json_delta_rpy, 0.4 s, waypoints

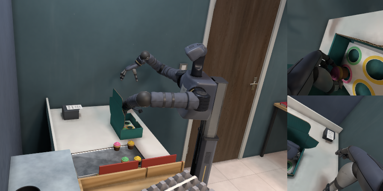R 466 -309 316, 0 0 -100, 100 0 0, 96, tips 15 -12 123, 21 106 124, 4 106 125, -13 107 122, -28 104 102. L 525 -139 57, 41 -2 -91, 5 100 0, 24, tips 15 -19 124, 15 -72 125, 6 -44 68, -10 -42 60, -22 -40 55. Base. Camera 567 1614 932, -11 -93 -36, -99 8 10

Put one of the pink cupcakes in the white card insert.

{"right": {"position": {"x": -0.1, "y": 0.5, "z": 0.2}}, "left": {"position": {"x": -0.7, "y": -0.4, "z": -18.1}, "rotation": {"roll": 0.0, "pitch": -0.1, "yaw": 0.0}, "grip": 0.10, "thumb": {"thumb_x": -0.1, "thumb_y": -3.4, "thumb_z": -0.5}, "index": {"index_x": 0.3, "index_y": 3.3, "index_z": -0.5}, "middle": {"middle_x": 0.0, "middle_y": 0.0, "middle_z": -0.1}, "ring": {"ring_x": 0.0, "ring_y": -0.1, "ring_z": -0.2}, "little": {"little_x": 0.2, "little_y": 0.0, "little_z": 0.0}}, "base": {"forward": -0.2, "left": 0.0, "turn_left": 0.0}}
